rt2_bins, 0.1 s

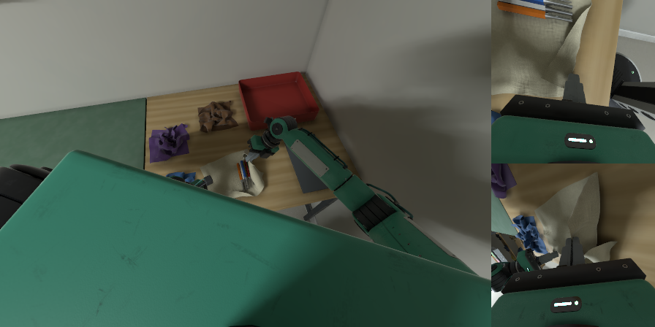R 487 127 91, -27 48 -84, 42 -72 -55, 2. L 301 207 20, 27 -46 -84, -87 -50 0, 0. Base. Head 18 62. Camera 115 22 780, 44 14 -88, 31 -95 0

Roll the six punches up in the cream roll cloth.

0 127 130 128 124 125 128 253 129 129 131 128 128 128 255 128 128 128 128 128
